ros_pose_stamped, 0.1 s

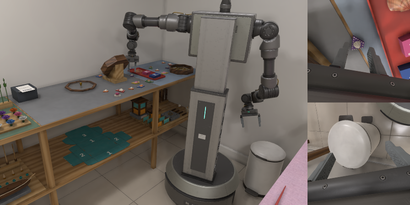R 259 -278 535, -29 -31 -90, 8 93 -35, 110. L 207 721 830, -6 -3 -100, 53 -85 -1, 40. Base. Camera -1550 -255 1423, 84 37 -40, 41 -91 3
right_pose: {position: {x: 0.2590, y: -0.2779, z: 0.5346}, orientation: {x: -0.066, y: -0.973, z: 0.171, w: 0.139}}
right_gripper: {position: 0.1100}
left_pose: {position: {x: 0.2068, y: 0.7211, z: 0.8300}, orientation: {x: 0.961, y: 0.274, z: -0.030, w: 0.006}}
left_gripper: {position: 0.0402}
base: {forward: 0.0000, left: 0.0000, turn_left: 0.000}

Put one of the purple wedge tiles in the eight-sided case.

right_pose: {position: {x: 0.2587, y: -0.2782, z: 0.5342}, orientation: {x: -0.066, y: -0.973, z: 0.170, w: 0.139}}
left_pose: {position: {x: 0.2082, y: 0.7142, z: 0.8237}, orientation: {x: 0.955, y: 0.294, z: -0.028, w: 0.009}}
left_gripper: {position: 0.0388}
